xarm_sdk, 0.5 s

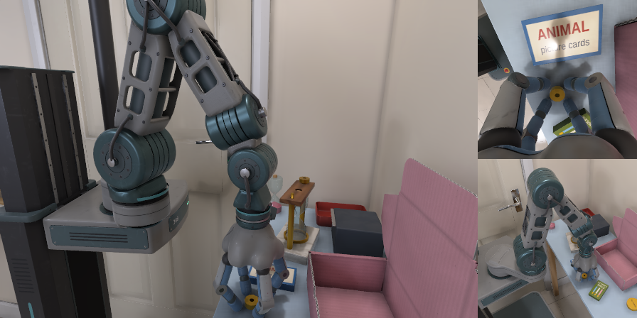R 375 -199 18, 0 0 -100, 41 -91 0, 39, tips 0 -29 157, 29 0 158, 0 29 158, -29 0 157. Base. Camera 388 -638 406, -8 96 -26, 100 8 0
arm.set_servo_cartesian([374.6, -198.6, 18.1, 180.0, 0.0, 24.0])
arm.set_gripper_position(207)
arm.move_thumb(0.0, -29.0, 156.8)
arm.move_index(29.0, 0.0, 157.6)
arm.move_middle(0.0, 29.1, 157.7)
arm.move_ring(-28.7, 0.0, 157.3)
base.move(0.0, 0.0, 0.0)

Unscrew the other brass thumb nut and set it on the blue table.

arm.set_servo_cartesian([375.6, -196.6, 46.8, 180.0, 0.0, 23.5])
arm.set_gripper_position(213)
arm.move_thumb(0.0, -29.0, 157.8)
arm.move_index(29.3, 0.0, 157.6)
arm.move_middle(0.0, 29.8, 157.7)
arm.move_ring(-30.4, 0.0, 157.3)
base.move(-0.1, 0.0, 0.0)
